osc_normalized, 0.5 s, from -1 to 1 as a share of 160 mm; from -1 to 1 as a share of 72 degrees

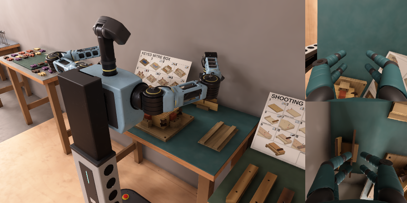R 588 -201 110, -1 1 -100, -98 -19 1, 18, tips 19 -17 131, 19 17 131, -19 17 131, -19 -17 131. L 317 339 136, 0 0 -100, 96 27 0, 44, tips 19 30 131, 19 -30 131, -19 -30 131, -19 30 131. Base. Camera -572 -808 781, 65 58 -49, 65 -76 -4

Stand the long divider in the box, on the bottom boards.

[0.028, -0.023, -0.125, -0.002, 0.000, -0.035, 0.67, 0.000, 0.000, 0.000, 0.000, 0.000, 0.000, 0.000, 0.000, 0.000, 0.000, 0.000, 0.000, 0.000, 0.000, 0.000, 0.000, 0.000, 0.000, 0.21, 0.000, 0.000, 0.000, 0.000, 0.000, 0.000, 0.000, 0.000, 0.000, 0.000, 0.000, 0.000, 0.000, 0.000, 0.000]
